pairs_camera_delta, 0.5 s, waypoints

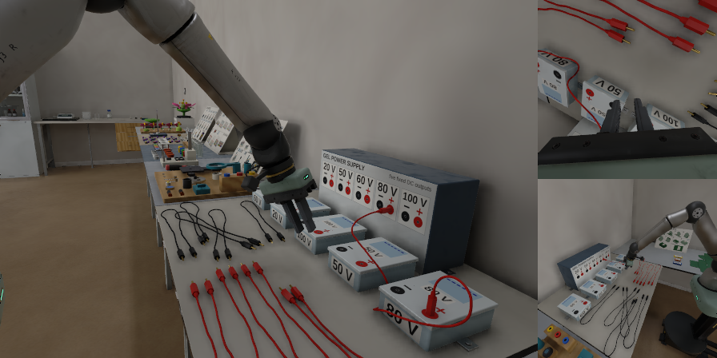R 76 101 694, 40 90 19, -71 18 68, 22. Base. Camera 375, 3 -97 -25

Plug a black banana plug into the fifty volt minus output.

position x=-31 y=+3 z=+102 rotation rx=-11.1 ry=-31.4 rz=+6.7 | base forward=+0 left=+0 turn_left=+0.0
